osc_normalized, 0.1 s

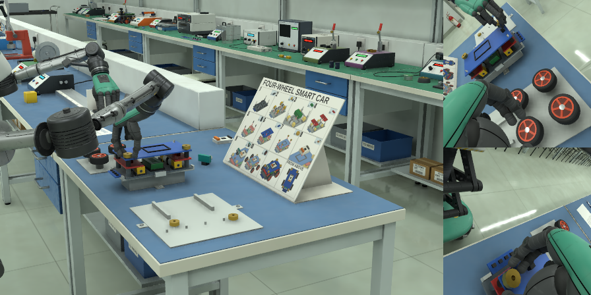R 526 -147 113, 1 0 -100, -50 86 0, 30, tips 14 25 124, 24 69 126, 7 69 126, -10 40 66, -21 39 59. L 568 233 137, 0 0 -100, 0 100 0, 31, tips 15 -23 124, 24 -70 125, 6 -70 125, -10 -40 66, -22 -39 60. Base. Camera 16 -1727 583, 43 86 -27, 89 -45 -1

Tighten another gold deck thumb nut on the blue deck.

[0.000, 0.000, 0.000, 0.003, 0.001, 0.247, 0.40, 0.000, 0.000, 0.000, 0.000, 0.000, 0.000, 0.000, 0.000, 0.000, 0.000, 0.000, 0.000, 0.000, 0.000, 0.000, 0.000, 0.000, 0.000, 0.000, 0.000, 0.000, 0.35, 0.000, 0.000, 0.000, 0.000, 0.000, 0.000, 0.000, 0.000, 0.000, 0.000, 0.000, 0.000, 0.000, 0.000, 0.000, 0.000, 0.000, 0.000]
